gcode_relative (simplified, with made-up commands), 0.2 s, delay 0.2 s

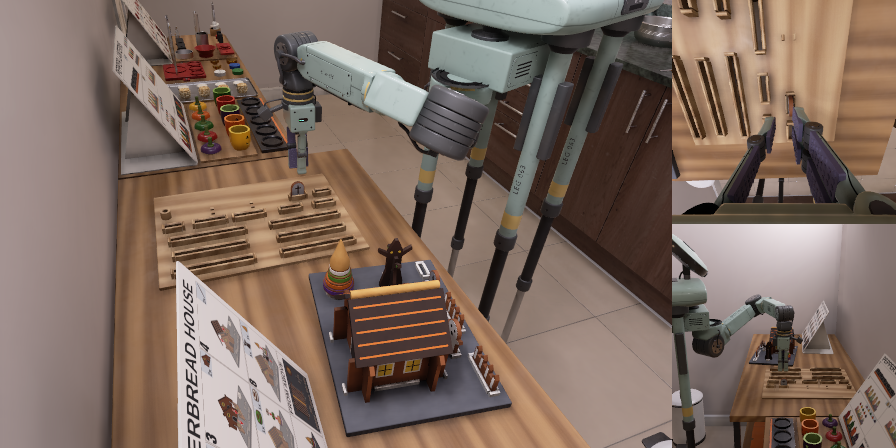R 531 -176 109, -1 1 -100, -40 -92 -1, 21. Base. Camera 1081 579 618, -53 -61 -59, -77 64 3

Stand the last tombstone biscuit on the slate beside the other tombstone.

G91 G1 X0.1 Y-1.7 Z-11.0
